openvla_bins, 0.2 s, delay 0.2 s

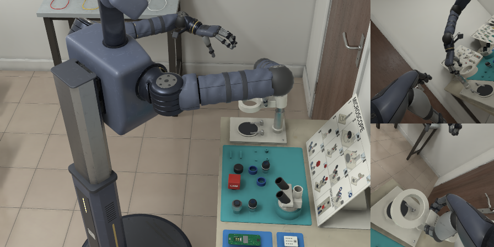R 317 -92 2054, 21 83 52, 8 -55 83, 30, tips 15 24 124, 23 69 126, 6 69 125, -10 43 56, -22 42 51. L 155 -306 2183, 59 76 26, -62 21 76, 96, tips 15 12 123, 21 -106 124, 4 -106 125, -13 -107 122, -28 -104 102. Base. Camera 2255, -3 -75 -66

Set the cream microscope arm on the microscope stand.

128 131 131 128 128 128 40 128 128 128 128 128 128 128 128 128 128 128 128 128 128 128 128 128 128 128 128 128 255 128 128 128 128 128 128 128 128 128 128 128 128 128 128 128 128 128 128
